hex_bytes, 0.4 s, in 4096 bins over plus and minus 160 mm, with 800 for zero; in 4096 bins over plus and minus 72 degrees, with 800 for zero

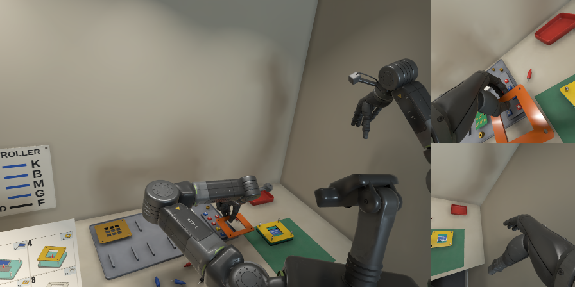R 498 305 945, 0 100 0, 14 0 99, 96, tips 15 -12 123, 21 106 124, 4 106 125, -13 107 122, -28 104 102. L 125 722 989, -1 100 2, 46 2 -89, 14, tips 15 -32 125, 24 -61 125, 7 -60 125, -10 -43 56, -22 -42 51. Base. Camera 1599, 4 39 92, 99 -10 0

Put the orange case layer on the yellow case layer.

800800800800800800000800800800800800800800800800800800800800800800C7B8F07FC806802817FFF800800800800800800800800800800800800800800800800800800
